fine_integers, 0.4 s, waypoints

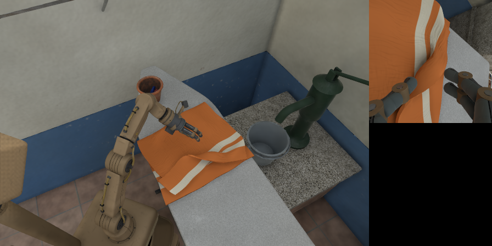R 405 -197 986, 6 -74 -67, -32 -65 69, 31, tips 0 -23 122, 10 22 123, -10 22 123. Camera -82 -350 1791, 54 21 -82, 33 -94 -3
40463,-19700,98587,22881,-3398,2373,3074,0,-2293,12205,967,2234,12343,-967,2209,12285

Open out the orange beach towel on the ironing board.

36892,-15758,93373,22900,-1892,-692,3050,0,-2320,12156,967,2207,12337,-967,2250,12284
